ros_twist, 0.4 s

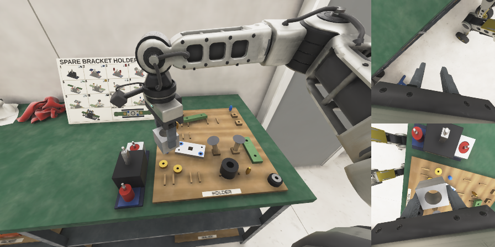R 398 -73 979, 0 0 -100, 97 22 0, 57. L 291 435 978, 0 0 -100, -92 -40 0, 36. Base. Head -20 40. Camera 120 -29 1256, 72 -26 -65, -34 -94 0

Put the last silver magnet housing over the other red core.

right_twist: {linear: {x: -0.049, y: 0.210, z: 0.045}, angular: {x: 0.00, y: -0.01, z: 1.72}}
right_gripper: {position: 0.048}
left_twist: {linear: {x: 0.000, y: 0.000, z: 0.000}, angular: {x: 0.00, y: 0.00, z: 0.00}}
left_gripper: {position: 0.036}
cmd_vel: {linear: {x: 0.000, y: 0.000}, angular: {z: 0.000}}
head: {pan: 0.00, tilt: 0.00}
